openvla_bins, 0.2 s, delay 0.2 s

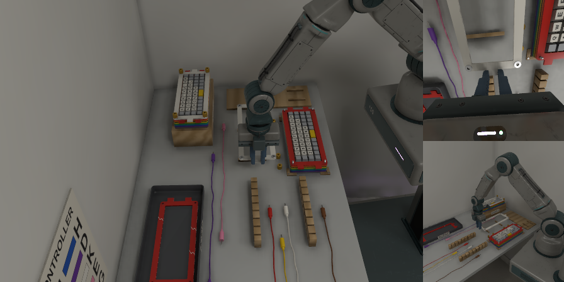R 134 53 1258, 6 74 68, 100 -3 -6, 17. Base. Camera 980, -7 -73 -68

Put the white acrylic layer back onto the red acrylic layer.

159 127 126 128 128 128 0 128 128 128
